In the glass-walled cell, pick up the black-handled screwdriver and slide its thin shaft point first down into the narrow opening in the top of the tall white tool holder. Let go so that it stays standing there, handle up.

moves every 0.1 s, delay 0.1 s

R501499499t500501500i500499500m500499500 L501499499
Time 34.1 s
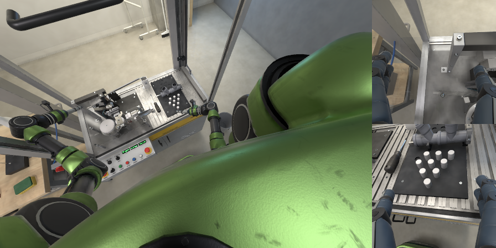C569 R500711367445559559578509562126t500425646i512574647m488574647e545652263 L322665333456570557587518545126t500575645i512426647m488426647e403636247

R493499500500502499500t500509500i500491500m500491500
R481498502500506498500t500512500i500488500m500488500
R464494504499509496500t500511500i500489500m500489500
R448489507498512495500t500510499i500490499m500490499
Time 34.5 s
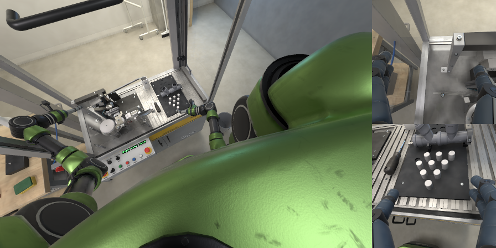C569 R497711367448560561580508560112t500435646i512564647m488564647e545652262 L322665333456570557587518545126t500575645i512426647m488426647e403636247

R438482508496512493500t500511500i500489500m500489500
R432478509494511492500t500511500i500489500m500489500
R430473509491509491500t500512500i500488500m500488500
R430470510488508491500t500511500i500489500m500489500
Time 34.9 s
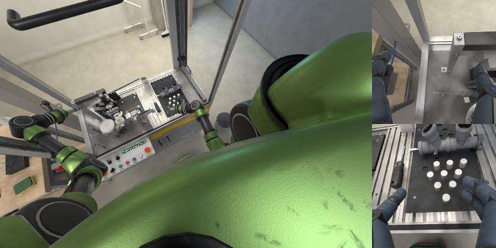C569 R476705371463568563588503548083t500449646i512550647m488550647e547652267 L322665333456570557587518545126t500575645i512426647m488426647e403636248

R431469510485506490500t500511500i500489500m500489500
R434469510482504489500t500511500i500488500m500488500
R441471509479503488500t500512500i500488500m500488500
R449474508478501487500t500504500i500498500m500498500
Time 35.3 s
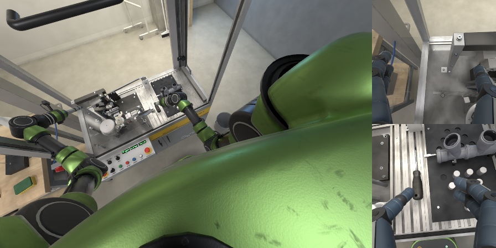C569 R457698374473580554590501543060t500461646i512538647m488538647e540652278 L322665333456570556587518545126t500575645i512426647m488426647e403636247

R459478507477500487500t500510498i500493499m500493499
R468482506477499488500t500504500i500495500m500495500
R477485505477498489500t500509498i500492499m500492499
R485489504479497490500t500519494i500484496m500484496
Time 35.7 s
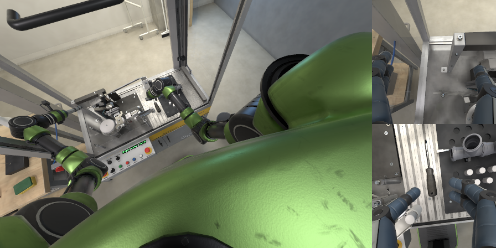C569 R444691375487595530590499543042t500470645i512530646m488530646e522645300 L322666333457570557587518545126t500575645i512426647m488426647e403636247

R491492503481497492500t500505499i500496499m500496499
R496495502485498494500t500495502i500503501m500503501
R499497501490499496500
hold
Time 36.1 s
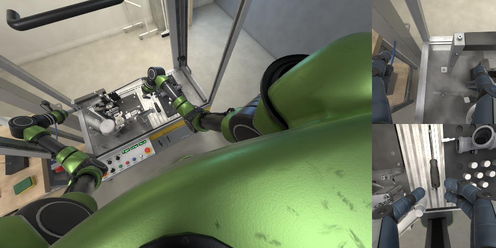C569 R441690376494599513589500545034t500475644i512526646m488526646e516640308 L322666332457570557587518545126t500575645i512426647m488426647e403636247

hold
R501498499499500500500
Rt500499500
hold
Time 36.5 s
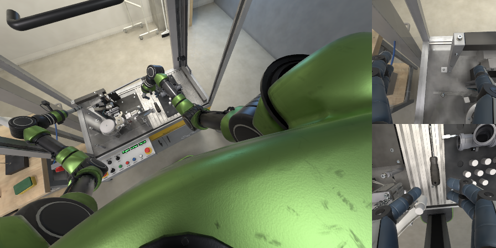C569 R441690376495599510589500546041t500471645i512528647m488528647e514638310 L322666332457570557587518545126t500575645i512426647m488426647e403636247

hold
hold
hold
R503499499
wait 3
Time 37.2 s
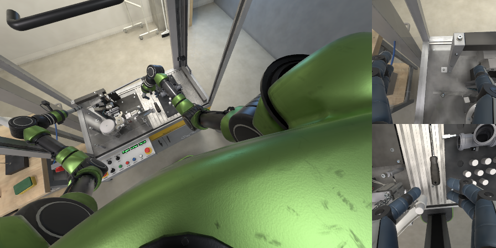C569 R441689376495599510589500546041t500470645i512529647m488529647e514638310 L322666333457570557587518545126t500575645i512426647m488426647e403636247

hold
R502500500
R502502499e498501502 L502498500e498502502
R502506499e498505502 Le498505502
R502510499e498510502 Le497509502
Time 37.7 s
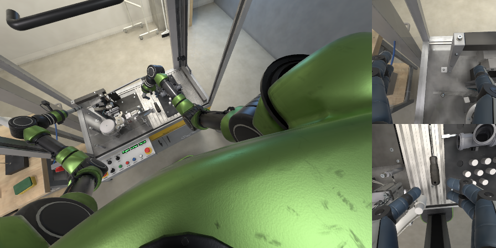C569 R441690376495599510589500546041t500470645i512529647m488529647e514638310 L322665333457570557587518545126t500575645i512426647m488426647e403636247

R501514500e498514502 Le496513503
R501518500e498517503 Le496516503
R501521500e498520502 L501498499e495518504
R501523499e498523502 Le494520504
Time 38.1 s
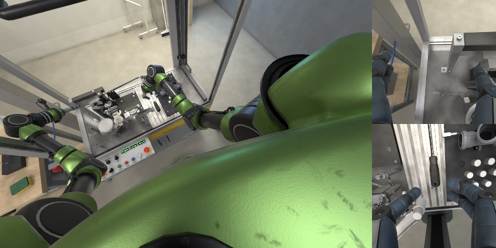C569 R441690376495599510589500546041t500470645i512529647m488529647e514637310 L322660333456570557587518545126t500575645i512426647m488426647e403635247

R502525499e499525502 Le494521504
R502527499e499526502 Le493522505
R502528499e499526502 Le493522505
R501529500e498526502 Le493521505
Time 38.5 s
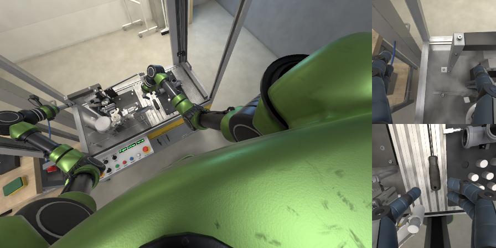C569 R441690376495599510589500546041t500470645i512529647m488529647e514638310 L322651333456570557587518545126t500575645i512426647m488426647e401634248

R501528500e498526502 Le492521506
R501527500e498527502 Le492521506
R501524499e498527502 Le492520506
R502521499e499524502 Le492518506
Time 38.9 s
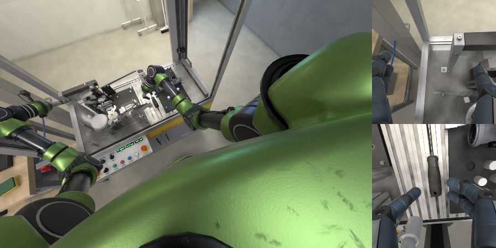C569 R441690376495599510589500546041t500470645i512529647m488529647e514638310 L322642333456570557587518545126t500575645i512426647m488426647e399632250

R502518499e499520502 L502499500e494515505
R502515499e498515502 Le495511504
R501512499e498510502 L502500500
Re498506502
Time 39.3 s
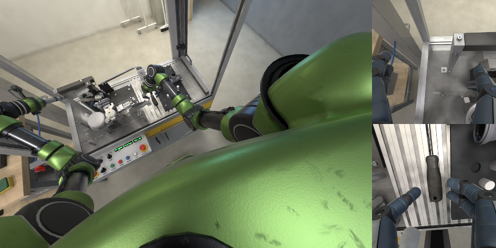C569 R442689376495599510589500546041t500470645i512529647m488529647e514638310 L322636333456570557587518545126t500575645i512426647m488426647e397631251

R501504500
hold
hold
hold
R502507499
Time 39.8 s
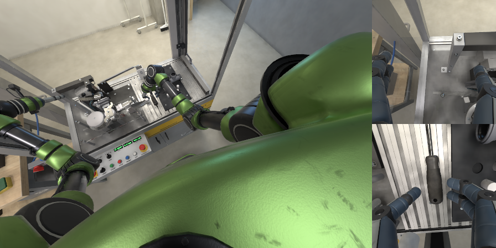C569 R441689376495599510589500546041t500470645i512529647m488529647e514638310 L322635333457570557587518545126t500575645i512426647m488426647e397631251

R502515499
R502524498500499499500
R502528498
R502525498
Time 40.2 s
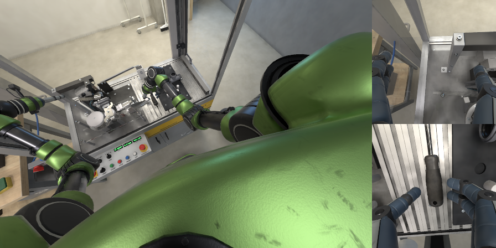C569 R442693376495599510589500546041t500470645i512529647m488529647e514638310 L322636333457570557587518545126t500575645i512426647m488426647e397631251

R502519499
R502511499
hold
hold
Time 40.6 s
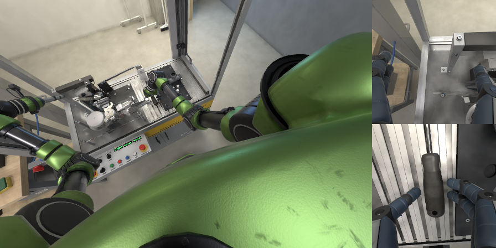C569 R442700375496599510589499546041t500470645i512529647m488529647e514638310 L322636333457570557587518545126t500575645i512426647m488426647e397631251

Rt500504500i500496500m500496500
Rt500505500i500495500m500495500
Rt500505500
Rt500505500i500495500m500495500
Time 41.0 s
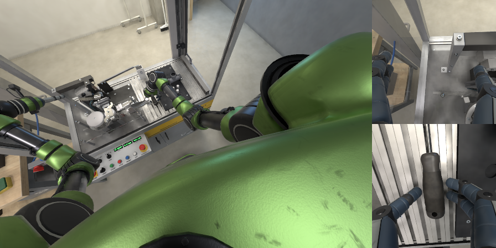C569 R442701375496599510589499546036t500473645i512526647m488526647e514638310 L322636333457570557587518545126t500575645i512426647m488426647e397631251

Rt500505500i500495500m500495500
Rt500505500i500495500m500495500
Rt500501500i500499500m500499500
Rt500512496i500491497m500491497
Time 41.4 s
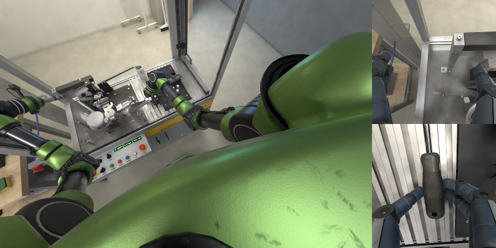C569 R442701375496599510589499546029t500476646i512522647m488523647e514638310 L322636333457570557587518545126t500575645i512426647m488426647e397631251

Rt500523489i500483493m500482493
Rt500530484i500477490m500476490
Rt500528486
R501494499i500476490m500475490
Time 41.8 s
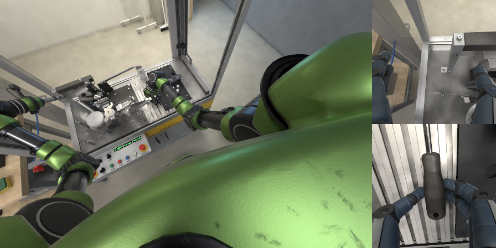C569 R442701375496599510589499546025t500480644i512522646m488522647e514638310 L322636333457570557587518545126t500575645i512426647m488426647e397631251

R501487499
R501475500
R501465500
R501464500
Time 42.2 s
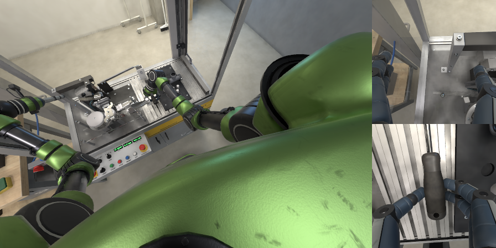C569 R442695375496599510589499546025t500480644i512521646m488522646e514638310 L322636333457570557587518545126t500575645i512426647m488426647e397631251

R501468499
R501479499
hold
hold
